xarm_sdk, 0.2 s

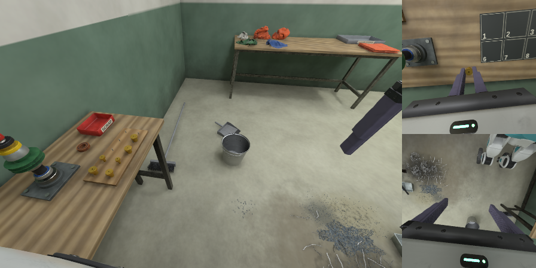R 401 -299 325, 0 0 -100, 0 100 0, 128. L 94 703 135, 0 0 -100, -99 -11 0, 22. Base. Camera 151 17 549, 70 15 -70, 21 -98 0
right.set_servo_cartesian([400.9, -299.5, 325.1, 179.9, -0.1, 180.0])
right.set_gripper_position(850)
left.set_servo_cartesian([93.6, 703.4, 135.2, 179.8, 0.0, -83.6])
left.set_gripper_position(145)
base.move(0.0, 0.0, 0.0)

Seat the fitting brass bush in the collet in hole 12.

right.set_servo_cartesian([400.3, -299.3, 325.5, 179.9, 0.1, 180.0])
left.set_servo_cartesian([91.7, 703.8, 134.9, 180.0, 0.0, -83.6])
left.set_gripper_position(0)
base.move(-41.8, -1.4, 3.8)
